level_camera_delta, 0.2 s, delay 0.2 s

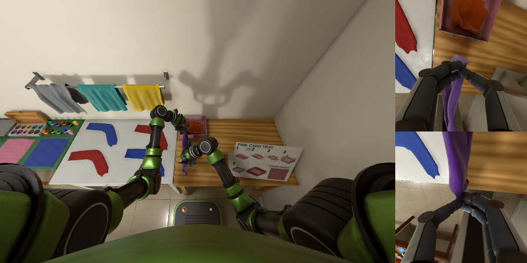R -65 747 256, -21 98 -3, 97 21 12, 0, tips 0 -5 141, 12 7 145, -12 6 144. L -96 747 500, 20 97 13, 97 -21 12, 0, tips 0 4 141, 12 -6 144, -12 -7 144. Base. Head 0 57. Camera 1020, 0 84 54, 100 0 0

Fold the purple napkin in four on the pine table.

R472483499500504504500t500511494i500489495m500490495 L480482503503503497500t500489494i500510495m500511495 B500500500
